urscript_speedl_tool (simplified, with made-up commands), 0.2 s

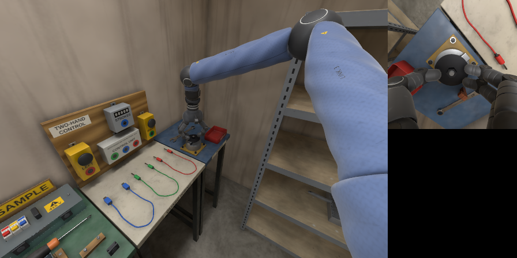R -5 503 728, 1 100 0, -98 1 -17, 44, tips 0 -34 159, 15 32 160, -15 32 160. Base. Head -13 31. Camera 582, 0 53 85, 100 0 0

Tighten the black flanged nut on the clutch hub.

speedl(in_tool([0.001, -0.003, 0.001, 0.00, -0.01, -1.89]), a=5)
rq_move(183)
set_thumb([0.000, 0.000, 0.000])
set_index([0.000, 0.000, 0.000])
set_middle([0.000, 0.000, 0.000])
set_base([0.000, 0.000, 0.00])
set_head([0.00, 0.00])
